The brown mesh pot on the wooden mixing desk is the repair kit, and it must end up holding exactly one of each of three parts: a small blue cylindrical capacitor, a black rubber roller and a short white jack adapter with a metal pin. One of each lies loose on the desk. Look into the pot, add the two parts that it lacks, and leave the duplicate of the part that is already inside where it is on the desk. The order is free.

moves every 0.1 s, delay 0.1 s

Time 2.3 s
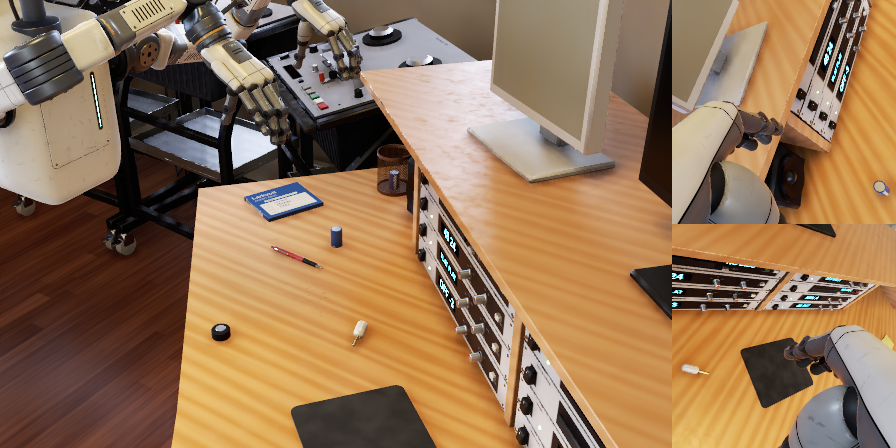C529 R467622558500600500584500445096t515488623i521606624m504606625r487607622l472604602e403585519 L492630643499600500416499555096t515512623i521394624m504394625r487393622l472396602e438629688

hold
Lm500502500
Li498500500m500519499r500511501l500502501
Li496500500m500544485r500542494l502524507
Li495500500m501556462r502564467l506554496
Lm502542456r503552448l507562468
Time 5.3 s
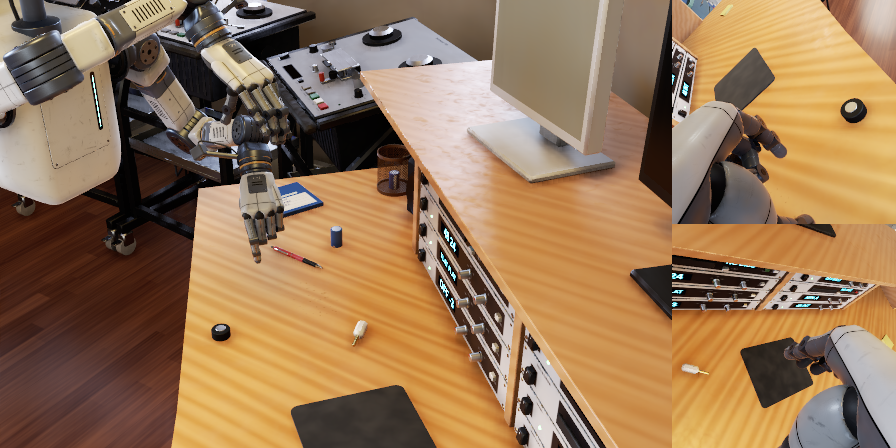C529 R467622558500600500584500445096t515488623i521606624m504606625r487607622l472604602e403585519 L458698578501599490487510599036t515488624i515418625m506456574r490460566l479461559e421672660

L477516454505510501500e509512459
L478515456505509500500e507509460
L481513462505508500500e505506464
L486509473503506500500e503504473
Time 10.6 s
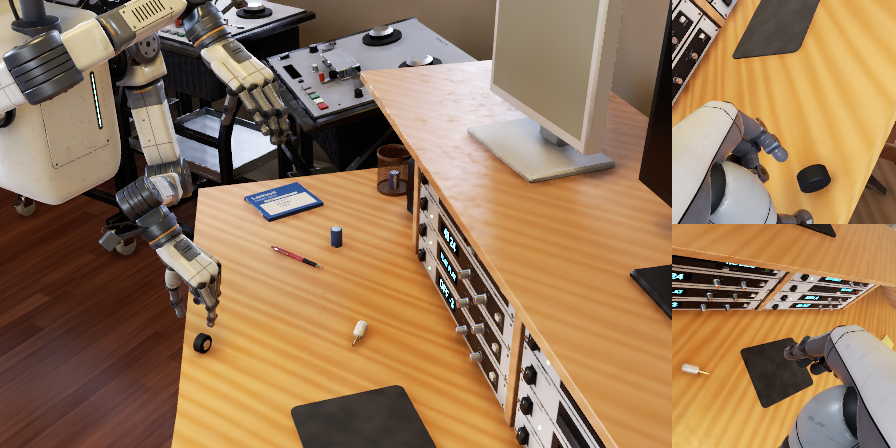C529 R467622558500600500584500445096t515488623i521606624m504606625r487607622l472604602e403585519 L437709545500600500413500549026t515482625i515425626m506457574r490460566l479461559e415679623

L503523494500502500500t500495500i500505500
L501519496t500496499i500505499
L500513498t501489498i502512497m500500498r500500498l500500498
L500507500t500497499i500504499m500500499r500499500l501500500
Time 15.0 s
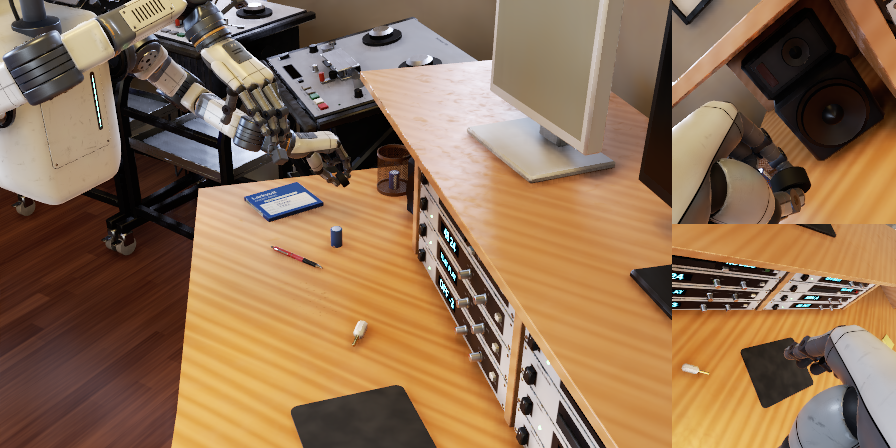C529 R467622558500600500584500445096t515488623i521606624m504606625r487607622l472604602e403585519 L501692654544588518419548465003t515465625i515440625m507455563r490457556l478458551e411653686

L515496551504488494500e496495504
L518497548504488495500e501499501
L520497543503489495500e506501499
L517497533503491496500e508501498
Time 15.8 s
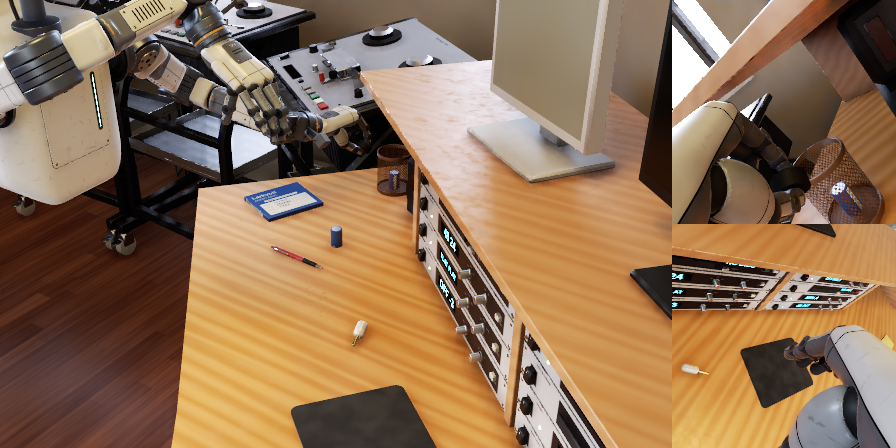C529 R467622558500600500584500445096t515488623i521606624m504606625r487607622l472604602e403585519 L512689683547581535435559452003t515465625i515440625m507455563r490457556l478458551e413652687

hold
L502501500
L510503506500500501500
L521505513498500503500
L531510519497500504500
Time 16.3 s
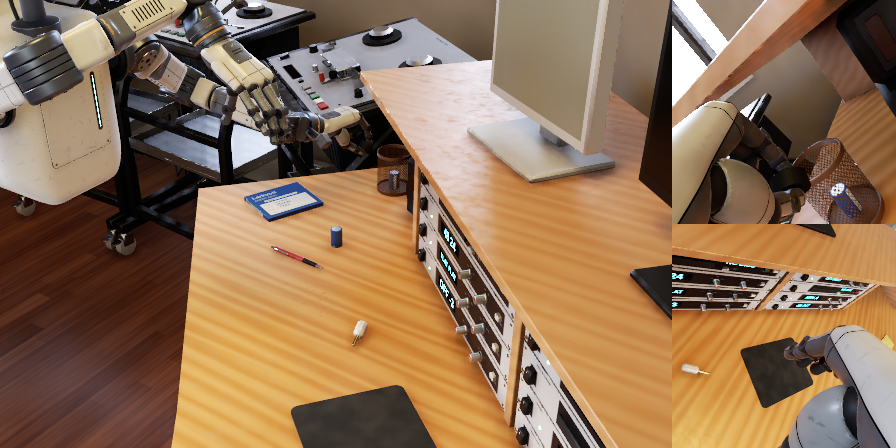C529 R467622558500600500584500445096t515488623i521606624m504606625r487607622l472604602e403585519 L515690685546582534434558452003t515466625i515440625m507455563r490457556l478458551e417651686

L536513523497500504500e530493495
L531513520497500504500
L523512515498500503500
L515512510499501502500
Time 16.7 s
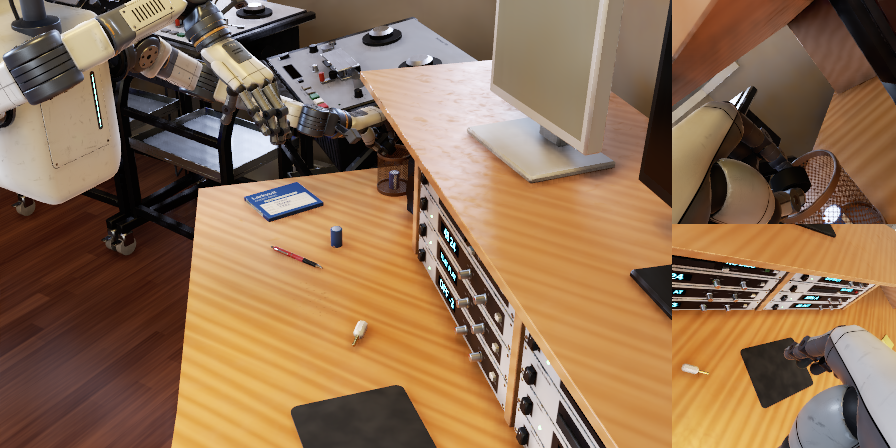C529 R467622558500600500584500445096t515488623i521606624m504606625r487607622l472604602e403585519 L528695694541586531431552449003t515465625i515440625m507455563r490457556l478458551e428650683

L511510507499501501500
hold
L501501500
L500500500
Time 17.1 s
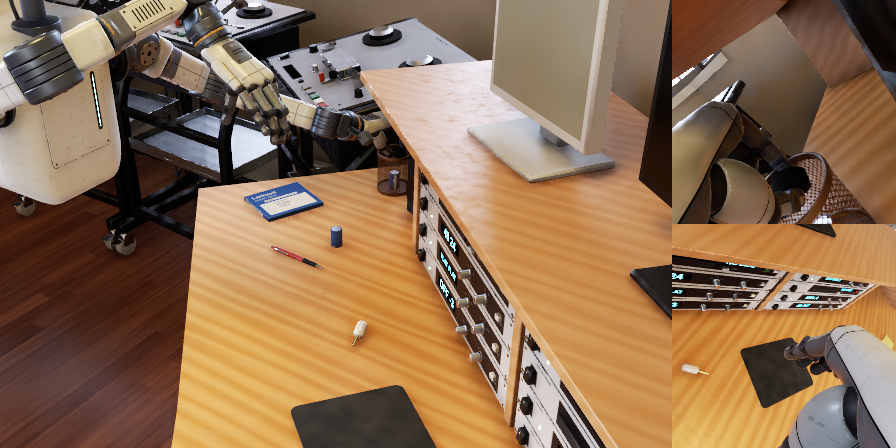C529 R467622558500600500584500445096t515488623i521606624m504606625r487607622l472604602e403585519 L532698696540587530430550449003t515465625i515440625m507455563r490457556l478458551e430650682

hold
hold
L501498501
L503496503
hold
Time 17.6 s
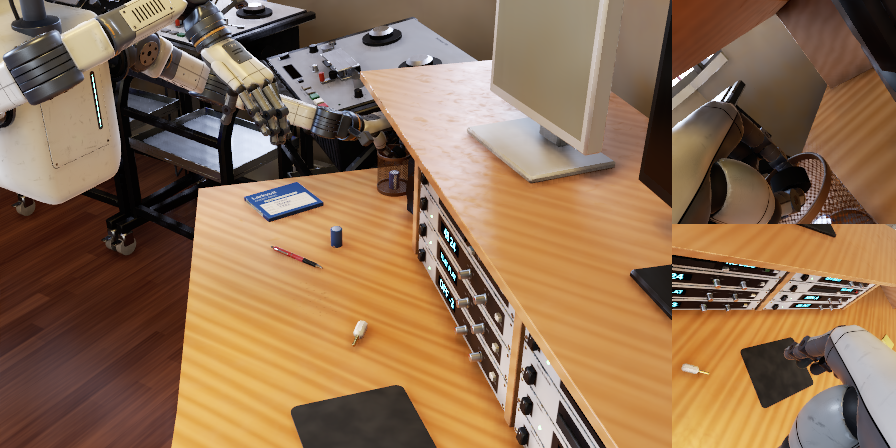C529 R467622558500600500584500445096t515488623i521606624m504606625r487607622l472604602e403585519 L533698696540587530430550449003t515465625i515440625m507455563r490457556l478458551e431650682

hold
hold
Lt501493498i501507498
L500499500t500501500i500501500
Lt500502500i500498500
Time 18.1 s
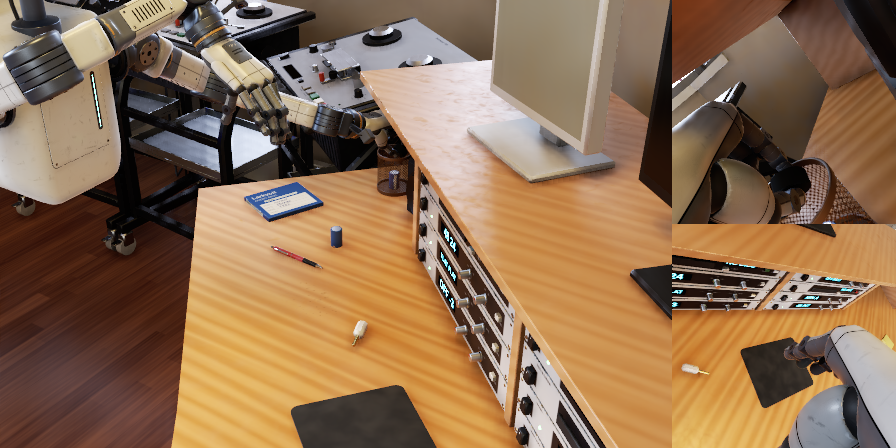C529 R467622558500600500584500445096t515488623i521606624m504606625r487607622l472604602e403585519 L533697697540587530430550449004t515466625i515439626m507455563r490457556l478458551e431650682

L500497499t500504500i500496500
L499494497501502498500t500507500i500493500m500500502r500501502l500501501
L497490494501504495500m500501505r500503503l501503503
L495488489502505491500t500503500i500498500m500501504r500502506l500501504
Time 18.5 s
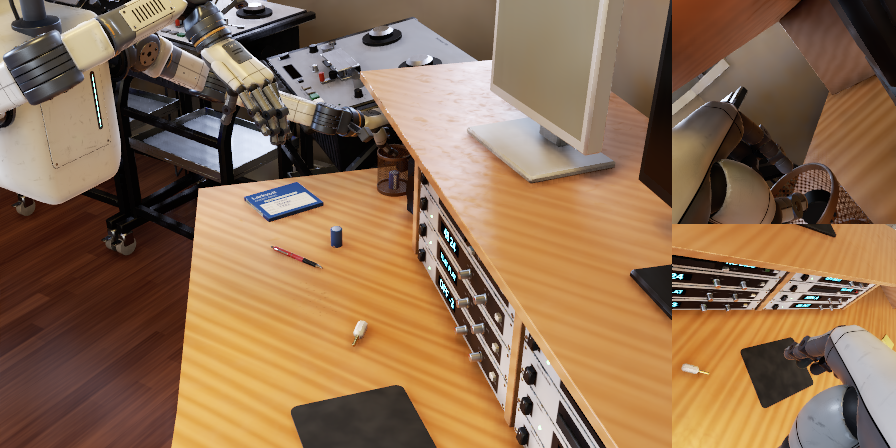C529 R467622558500600500584500445096t515488623i521606624m504606625r487607622l472604602e403585519 L533695695544585529431553451014t515473625i515433626m507456565r490459557l478459552e429649683

L493487483502507489500m500501507r500501504l501501503
L489491471502509491500r500500503l501501506e481506504
L485496460502510493500m499500505r500500502e483508501
L484501453501509498500r500500502e487508498
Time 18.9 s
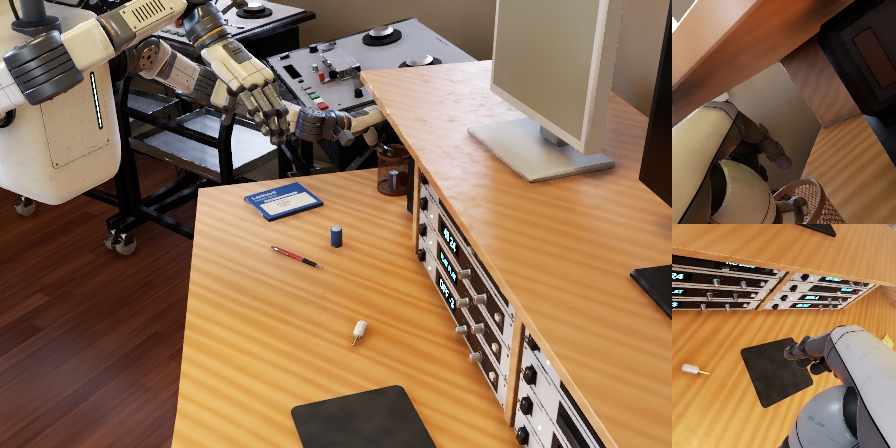C529 R467622558500600500584500445096t515488623i521606624m504606625r487607622l472604602e403585519 L528691682559577525433564462014t515473625i516433626m507457572r490460562l479461558e421653684

L485503452500507503500m500500502r500500502e495505497
L487504450499507506500r500500502e502503497
L488504449499507509500r500500502e508502496
L490503449500507510500r500500502e512503493
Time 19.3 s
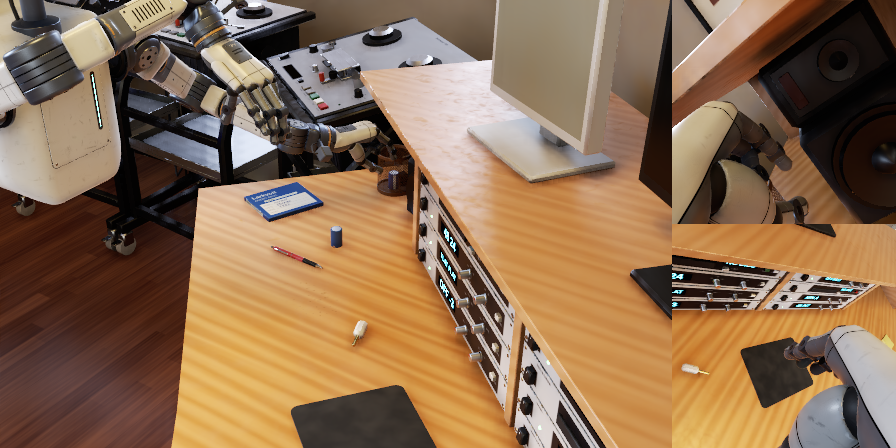C529 R467622558500600500584500445096t515488623i521606624m504606625r487607622l472604602e403585519 L522692660555582518424558469013t515473625i516433626m507457574r490460565l479461559e421655682

L491504449500507510500e515505490
L491504448500507510500
L492504448501508509500
L493504448501508509500
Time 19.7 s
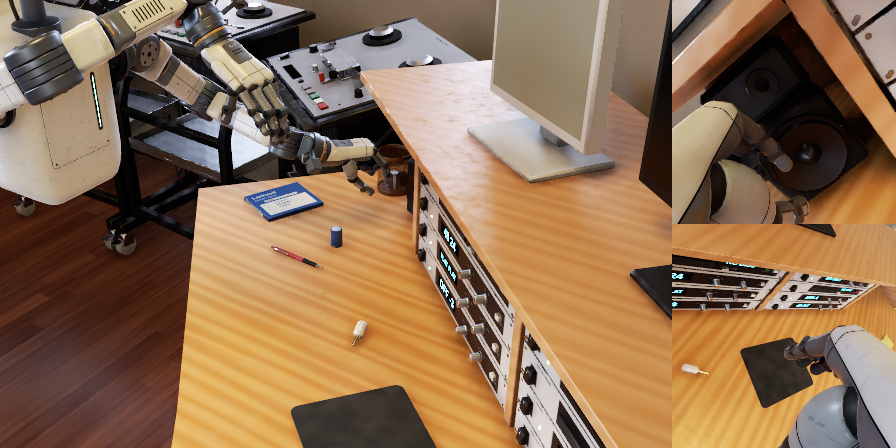C529 R467622558500600500584500445096t515488623i521606624m504606625r487607622l472604602e403585519 L518694638544588514414547479013t515473625i516433626m507457574r490460566l479461559e428658676

L493504447501508509500
L492503447502508510500
L492504448503508510500
L492504448503508509500e517509466
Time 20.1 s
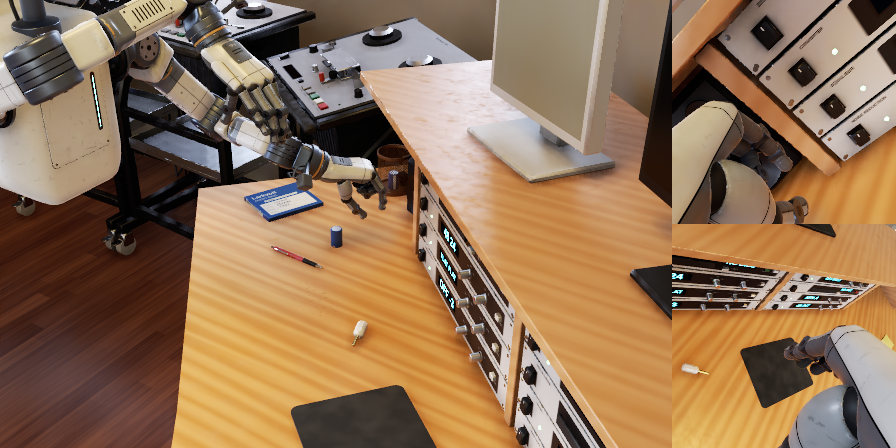C529 R467622558500600500584500445096t515488623i521606624m504606625r487607622l472604602e403585519 L514696614533594513406534491013t515473625i516433626m507457574r490460566l479461559e435665662

L492504449503508509500e516506464
L492504448503508509500e515505460
L492504447503509508500
L492503446504509508500
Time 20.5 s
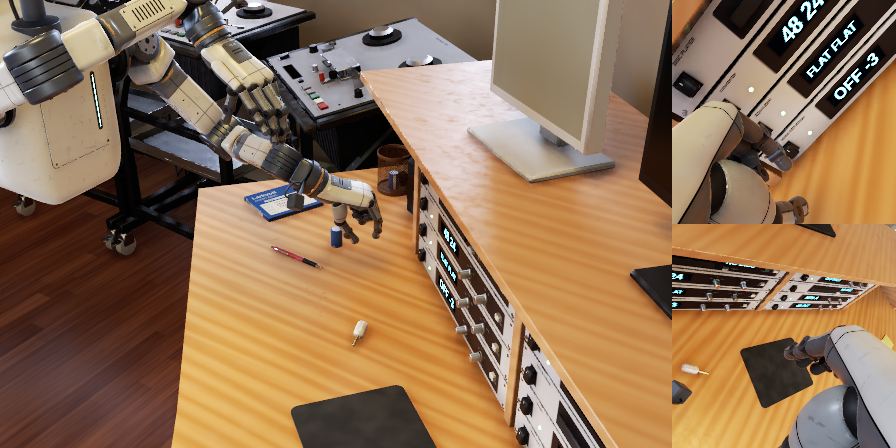C529 R467622558500600500584500445096t515488623i521606624m504606625r487607622l472604602e403585519 L510698591522596515402522504013t515473625i516433626m507457574r490460566l479461559e442667645

L492504447505509509500
L492506447505509508500
L491508448504508507500
L492512451504508507500
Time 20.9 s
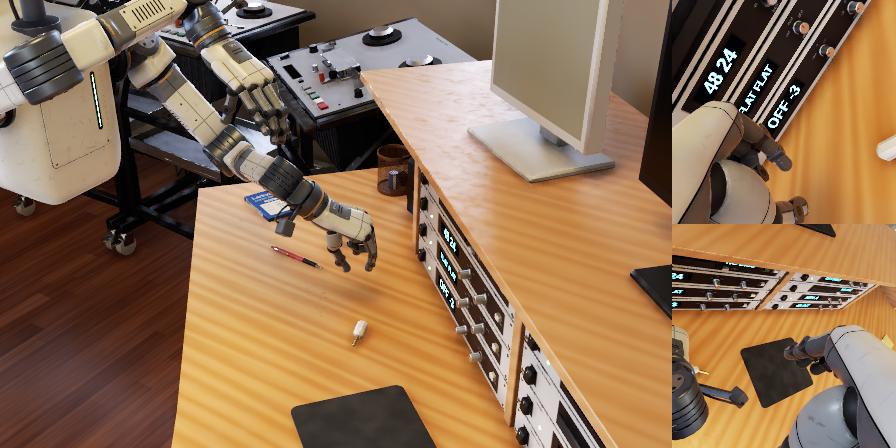C529 R467622558500600500584500445096t515488623i521606624m504606625r487607622l472604602e403585519 L506701568512597520402509518013t515473625i516433626m507457574r490460566l479461559e445665624

L493515455504508506500
L494515466503506504500
L496513479502504503500
L498508490
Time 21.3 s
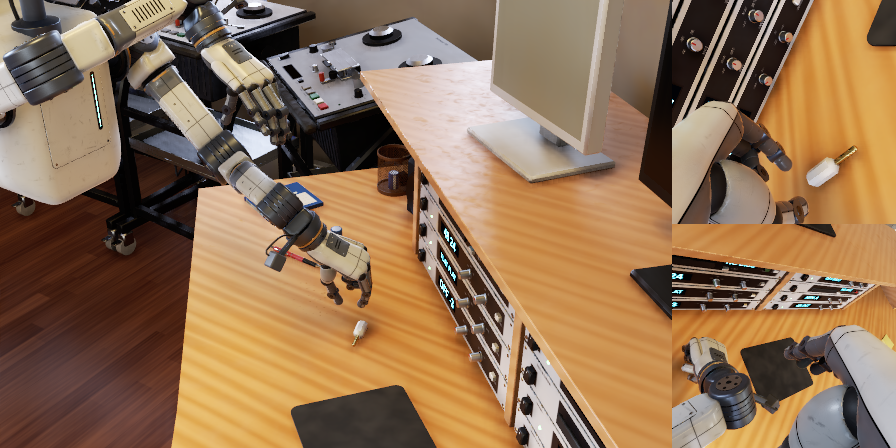C529 R467622558500600500584500445096t515488623i521606624m504606625r487607622l472604602e403585519 L503707554507597525404500527013t515473625i516433626m507457574r490460566l479461559e445661609

L500502497500501500500
L500500500
hold
L501502500t500505500i499496500
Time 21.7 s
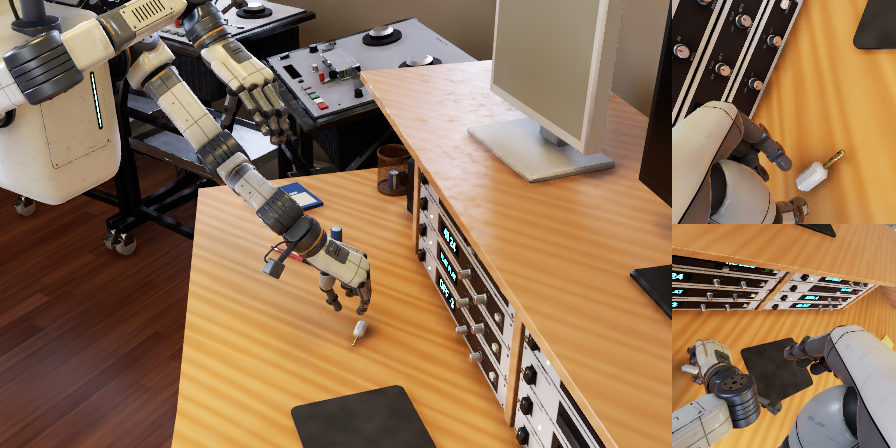C529 R467622558500600500584500445096t515488623i521606624m504606625r487607622l472604602e403585519 L503707553507597525404500528013t515473625i516433626m507457574r490460566l479461559e445660609

L505507500i499495500
L509513500500501500500
L510519501500502500500
L509523502
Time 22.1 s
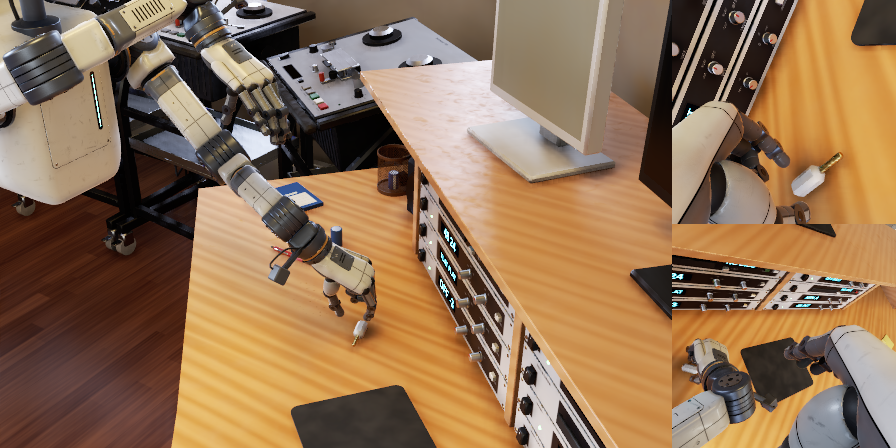C529 R467622558500600500584500445096t515488623i521606624m504606625r487607622l472604602e403585519 L507713553507596525404500529021t515478625i515428626m507457574r490460566l479461559e445659607

L505519502
L502513501
L500507500
hold
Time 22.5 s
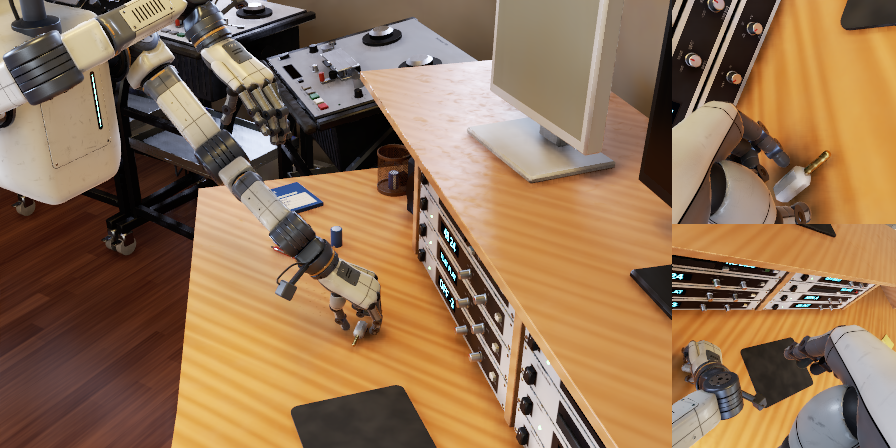C529 R467622558500600500584500445096t515488623i521606624m504606625r487607622l472604602e403585519 L508719554508597525404500529021t515478625i515428626m507457574r490460566l479461559e445659606

hold
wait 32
Lt500492500i500507500
hold
Lt500492499i500507499
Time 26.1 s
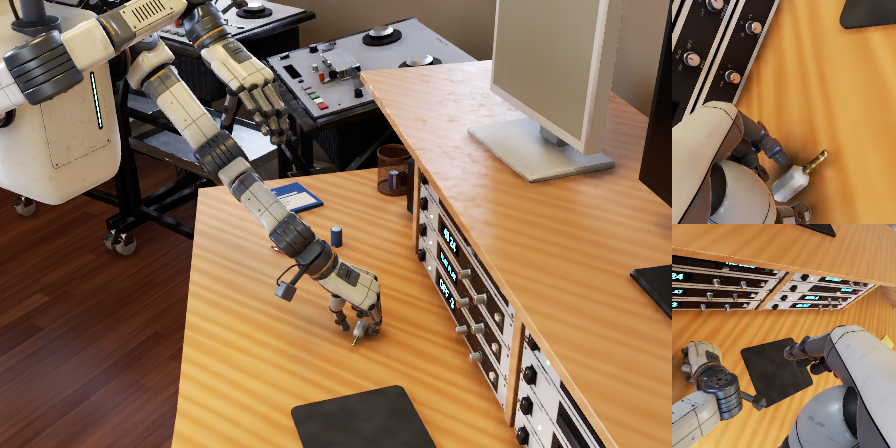C529 R467622558500600500584500445096t515488623i521606624m504606625r487607622l472604602e403585519 L508719554508597525404500529016t515475625i515431626m507457574r490460566l479461559e445659606

Lt500494499i501507499
Lt500495500i501506500
Lt500497500
Lt500499499i500501499
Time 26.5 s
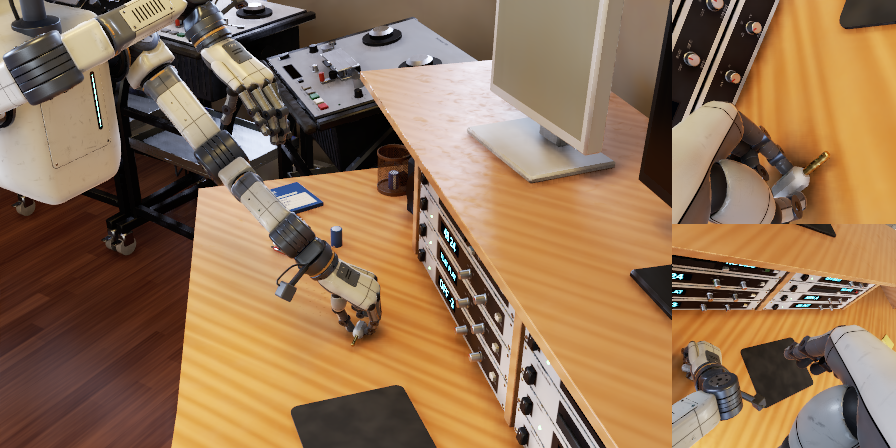C529 R467622558500600500584500445096t515488623i521606624m504606625r487607622l472604602e403585519 L508719554508597525404500529006t515468625i516438626m507457574r490460566l479461559e445659606

Lt501494498i501506498m500500499r500500499l500499499
Lt501489496i501510496m500500497r500500497l500500497
Lt501488496i501511496l501500497
L501496504499500500500t501488496i502512496m500500497r500500497l501500497
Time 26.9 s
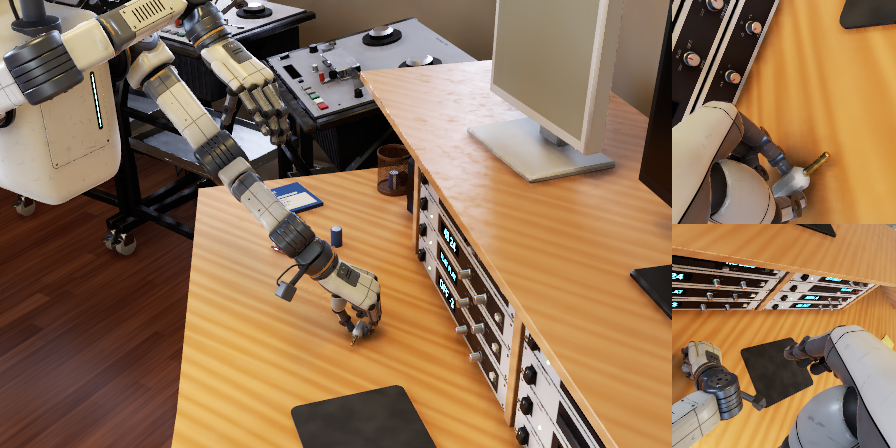C529 R467622558500600500584500445096t515488623i521606624m504606625r487607622l472604602e403585519 L508719554508597525404500529005t515467624i515439625m507457572r490460564l479461557e445659606

L501488511498498499500m500500497r500500497l501499497
L501479521498495498500m500500497
L502471532497492497500m500500497r500500497l500500498e504510535
L502468541495490495500m500500497r500499497l500500498e503510541
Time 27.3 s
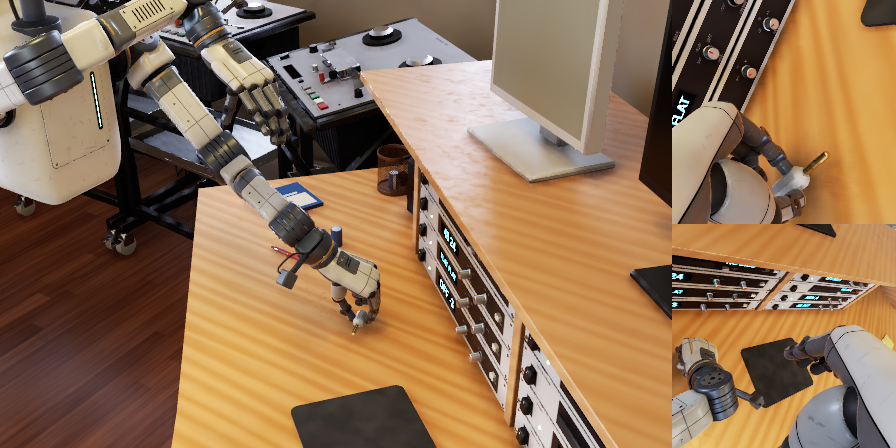C529 R467622558500600500584500445096t515488623i521606624m504606625r487607622l472604602e403585519 L508712560509597522403503524004t515467624i516439625m507456569r490460561l479460554e446663617

L502472546495488494500e499509542
L502477551495487494500t501489497m500500497r500499498l500499498
L502484554495487494500
L503490556495487493500m500499497r500499498
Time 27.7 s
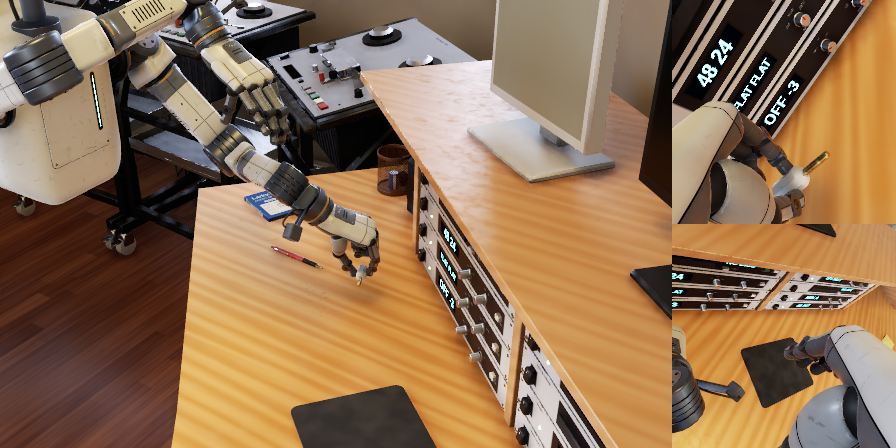C529 R467622558500600500584500445096t515488623i521606624m504606625r487607622l472604602e403585519 L509701580514598516401513507005t515467624i516439625m507456565r490459558l479460552e444667636

L503493557495486492500
L502494555495487492500r499499499l500499499
L502494556496487491500e485495542
L502493556497487491500e486492540
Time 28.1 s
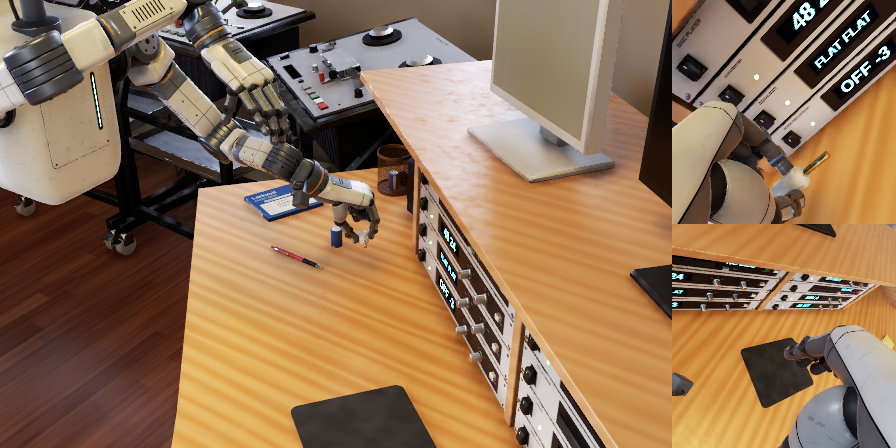C529 R467622558500600500584500445096t515488623i521606624m504606625r487607622l472604602e403585519 L510698605523597512404525486005t515467624i516439625m507455563r490458556l478459551e437667655

L502493555497487491500r500498499e484491536
L502494554498487491500e483491532
L502494556499487491500e482489531
L502495555499488491500e482488528
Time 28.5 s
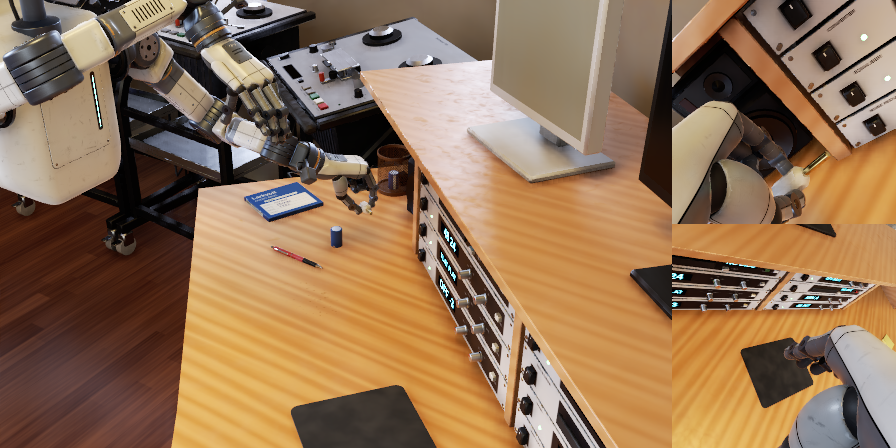C529 R467622558500600500584500445096t515488623i521606624m504606625r487607622l472604602e403585519 L512694629535593513413537466005t515467624i516439625m507455563r490457556l478458551e430662670

L502494554499488490500e481488524
L501494554500488491500e482490520
L501494553501488491500e483491517
L502494552502489491500e484492513
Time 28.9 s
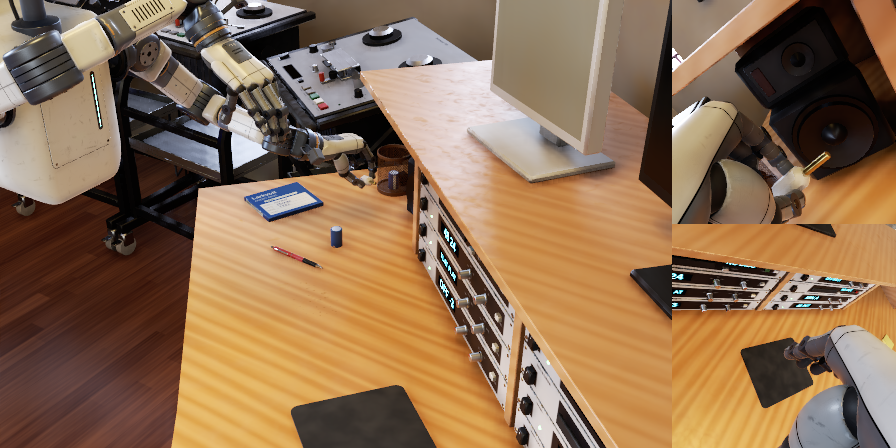C529 R467622558500600500584500445096t515488623i521606624m504606625r487607622l472604602e403585519 L513692653545588519427548452005t515467624i516439625m507455563r490457555l478458551e422657680

L502495552502489491500e486493510
L501496545502490492500e489496507
L501497533502493495500
L500498520501495497500
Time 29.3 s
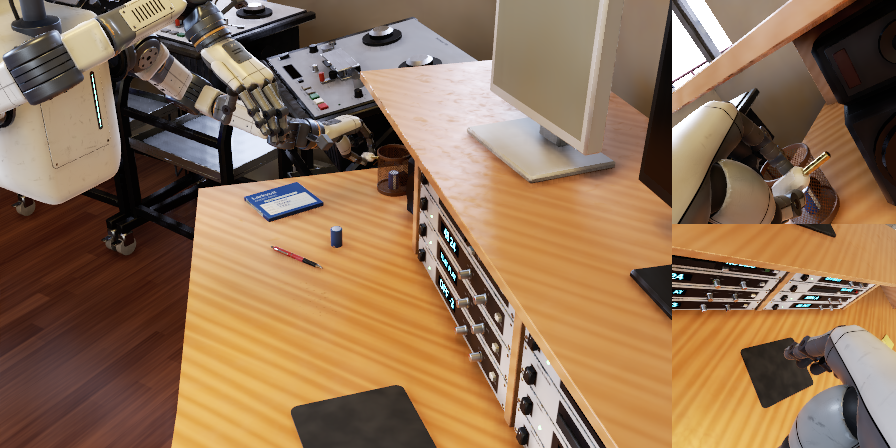C529 R467622558500600500584500445096t515488623i521606624m504606625r487607622l472604602e403585519 L514689674552581528441557443005t515467624i516439625m507455563r490457555l478458551e416655684

L500499509
hold
hold
hold
